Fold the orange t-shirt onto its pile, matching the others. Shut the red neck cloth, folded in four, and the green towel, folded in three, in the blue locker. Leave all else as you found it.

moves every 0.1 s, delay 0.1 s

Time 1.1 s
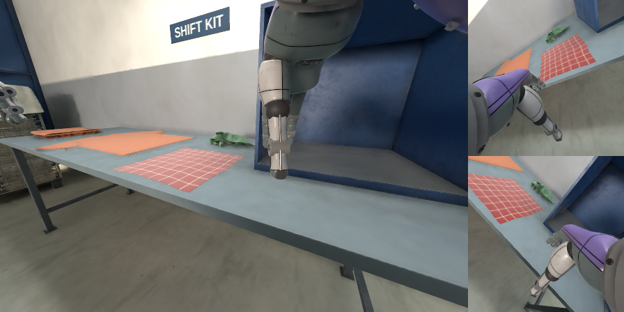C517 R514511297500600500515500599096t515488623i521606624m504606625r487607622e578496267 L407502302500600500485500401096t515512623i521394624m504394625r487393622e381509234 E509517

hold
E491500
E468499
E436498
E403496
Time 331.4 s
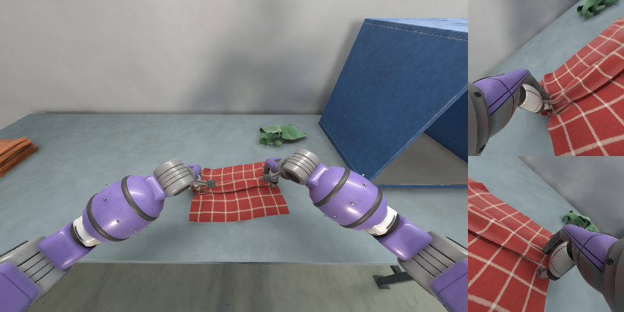C544 R536620339500600500486500599034t515522624i521572625m504571626r488571622e594581263 L469619331499600500509500400000t517457624i521446627m504454625r487453622e411582261 E500545

Rt500504500i500496500m500494500r500494500
Rt500504500i500496500m500494500r500494499
Rt500504500i500496500m500494500r500494499
Rt500505500i500496500m500494500r500494500
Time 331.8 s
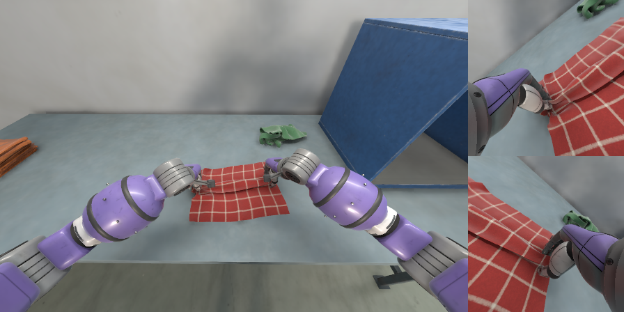C544 R536620339500600500486500599024t515526624i521567625m504564626r488564622e594581263 L469619331499600500509500400000t517457624i521446627m504454625r487453622e411582261 E500545

Rt500505500i500496500m500494500
Rt499505500i500496500m500494499r500496500
Rt499505500i500495500m500494499r500495500
Rt500505500i500495500m500494500r500495500
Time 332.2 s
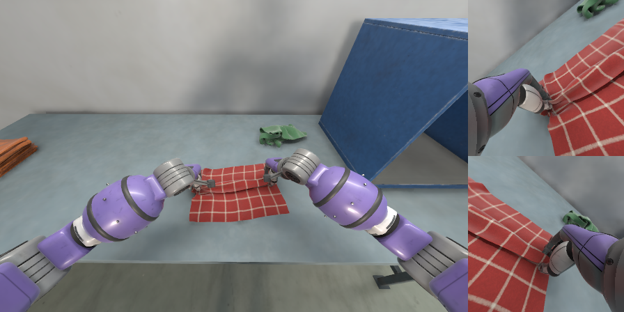C544 R536620339500600500486500599013t515532625i521563625m504556626r488558622e594581263 L469619331499600500509500400000t517457624i521446627m504454625r487453622e411582261 E500545

Rt500505500i500495500r500495500
Rt500505500i500495500m500495500r500495500
Rt500506500i500495500m500495500r500495500
Rt500506500i500495500r500495500
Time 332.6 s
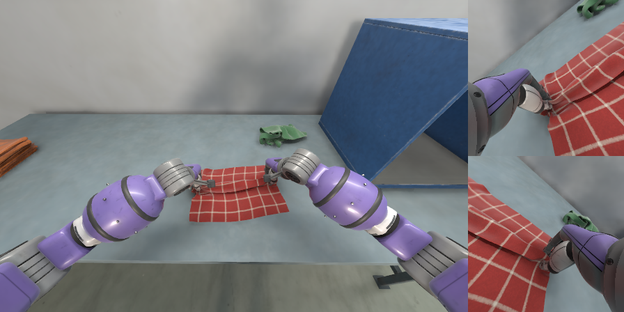C544 R536620339500600500486500599002t515537625i521557625m504551626r488552622e594581263 L469619331499600500509500400000t517457624i521446627m504454625r487453622e411582261 E500545

Rt500508499i500494500m500496499
Rt500509499i500494499
Rt500504498i500493498
Rt501519493i499490496m500492496
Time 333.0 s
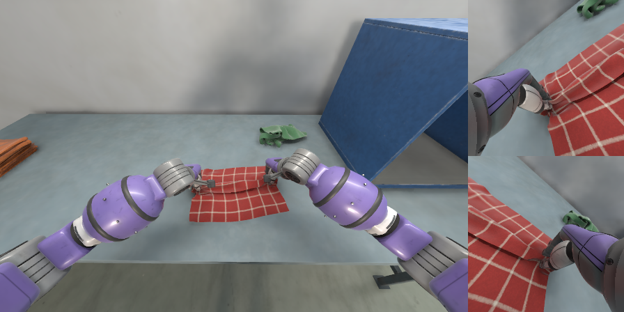C544 R536620339500600500486500599000t515538626i521553626m504550627r488547622e594581263 L469619331499600500509500400000t517457624i521446627m504454625r487453622e411582261 E500545

Rt504535483i498482491m501488493
Rt507548471i497475486m502484490
hold
R500501500500499499500t507545472
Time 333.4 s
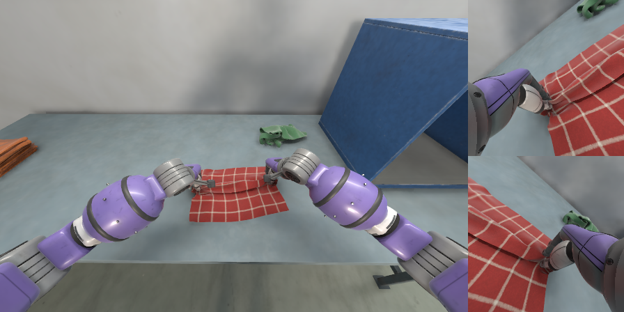C544 R536620339500600500486500599000t515541625i521551626m503548626r488547622e594581263 L469619331499600500509500400000t517457624i521446627m504454625r487453622e411582261 E500545

hold
R500501501500500500500
R500498500 L500500500
R500493499500501500500 L500496500
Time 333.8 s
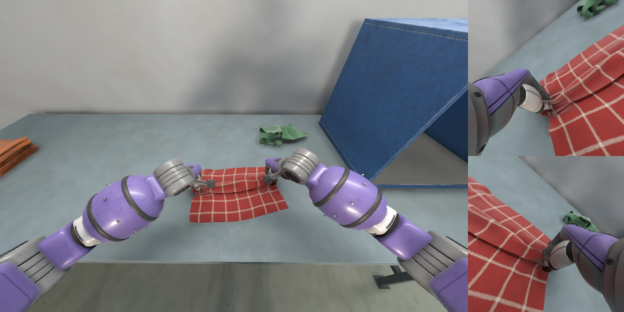C544 R536620339501600500485500599000t515542625i521552626m503548626r488547622e594580264 L469619331499600500509500400000t517457624i521446627m504454625r487453622e411582261 E500545

R500487498 L500490500500501499500
R500480496500502500500e504493505 L500483501
R500475494500504500500t507543473e504492506 L499478501
R501473493500504500500 L499475501500501500500
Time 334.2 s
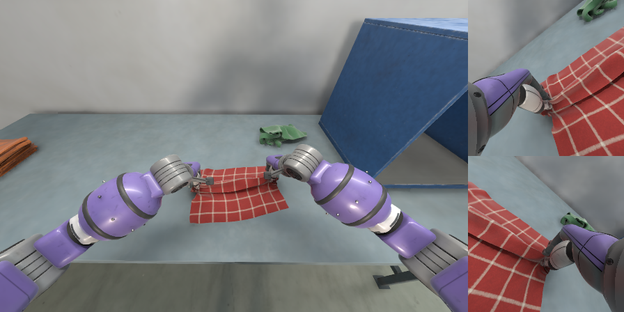C544 R536615338500600500487500599000t515543624i521552626m503548626r488547622e595579264 L469615330500600500508500400000t517457624i521446627m504454625r487453622e410581262 E500545

R501477493500504500500 L500477501500502500500
R502482494500503500500 L500480501
R501488495500502500500 L500487500
L500494500
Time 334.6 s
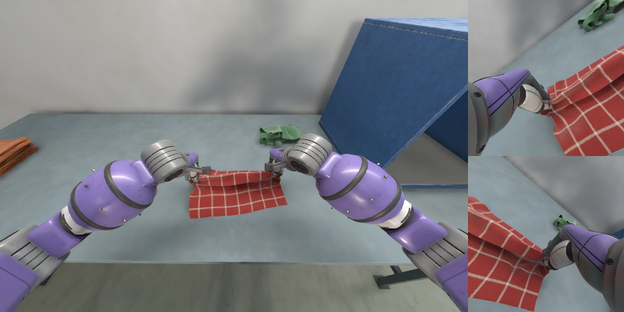C544 R536604335500600500493500600000t515543624i521552626m503548626r488547622e596577266 L468605331500600500506500400000t517457624i521446627m504454625r487453622e410578265 E500545

R500498500 L500498500
hold
R500500500
hold
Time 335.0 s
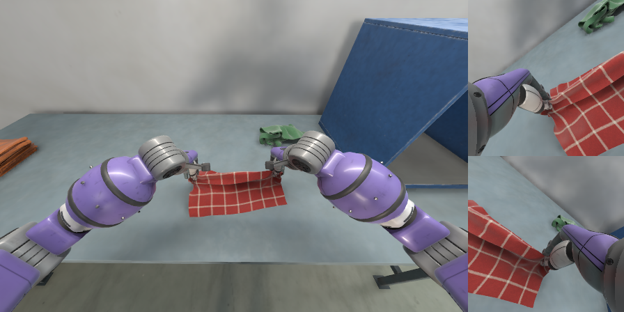C544 R536603335500600500494500600000t515543624i521552626m503548626r488547622e596576266 L468603331500600500506500400000t517457624i521446627m504454625r487453622e410578266 E500545

R500498498500501500500 L500498499
R501493494 L499493497500501500500
R501485490500502500500 L499485496500503500500
R501477486500504500500 L499477493500504500500
R501472484500504500500 L499471491500504500500
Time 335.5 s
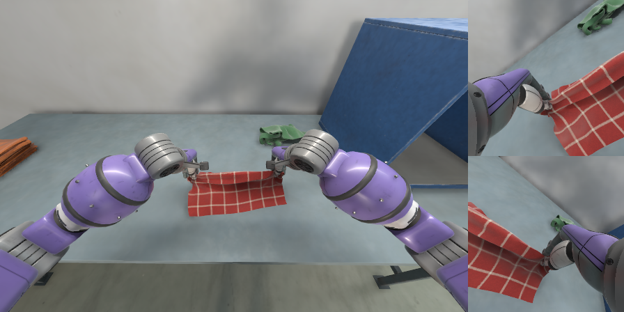C544 R536600332500600500495500600000t515543624i521552626m503548626r488547622e597576266 L468600330500600500504500400000t517457624i521446627m504454625r487453622e409577266 E500545

R500469485 L500468490
R500471489499501500500 L500471491e499488511
R500477493 L500477493
R500484496 L500484495
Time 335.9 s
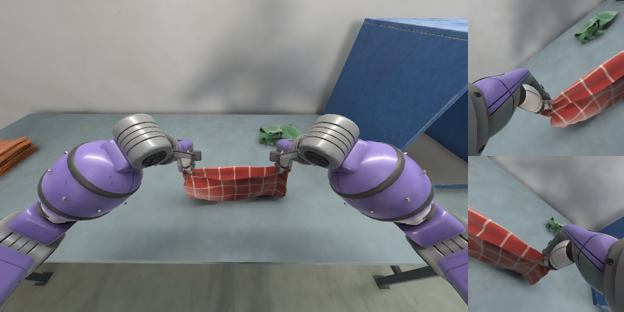C544 R537587326500600500499500600000t515543624i521552626m503548626r488547622e597573269 L468587326500600500500500400000t517457624i521446627m504454625r487453622e408572269 E500545

R500492498 L501492497
hold
hold
hold
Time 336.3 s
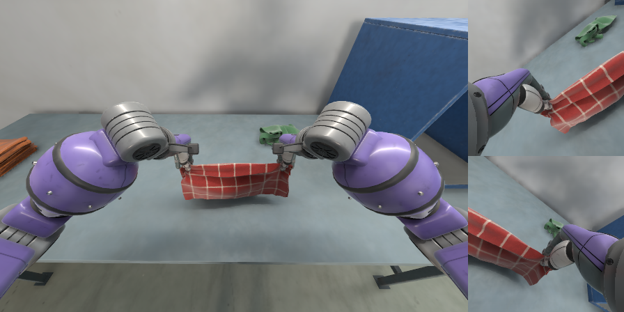C544 R537583325500600500499500600000t515543624i521552626m503548626r488547622e596571271 L468583324500600500501500400000t517457624i521446627m504454625r487453622e408571271 E500545

hold
hold
hold
hold
